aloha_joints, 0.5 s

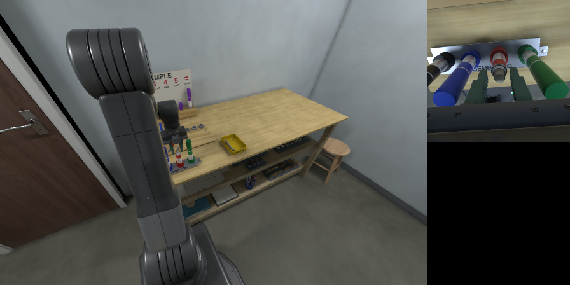R joints 9 29 94 0 57 -8, 487 -134 942, 0 0 -100, -2 -100 0, 33. Torso joints 421. Base. Camera -93 -39 1471, 68 -35 -65, -46 -89 0
[0.160, 0.505, 1.634, 0.002, 0.998, -0.138, 0.30, 0.421, 0.000, 0.000, 0.000]

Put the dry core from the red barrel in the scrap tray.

[0.161, 0.501, 1.632, 0.002, 1.004, -0.139, 0.10, 0.421, 0.000, 0.000, 0.000]
